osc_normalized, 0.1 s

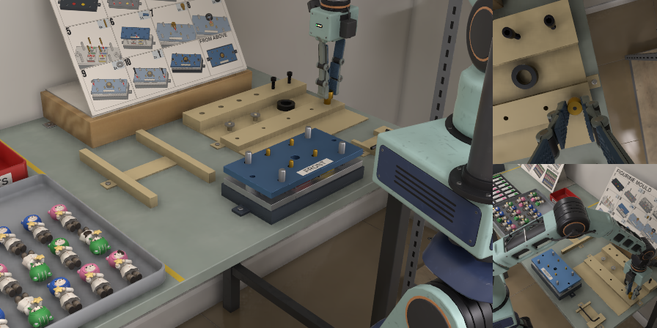R 598 -102 856, 0 -1 -100, 26 -96 1, 23. Base. Camera -579 741 1436, 77 -42 -48, -47 -88 2

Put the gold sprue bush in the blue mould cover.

[-0.054, 0.050, 0.068, 0.000, 0.000, 0.000, 0.99, 0.000, 0.000, 0.000]
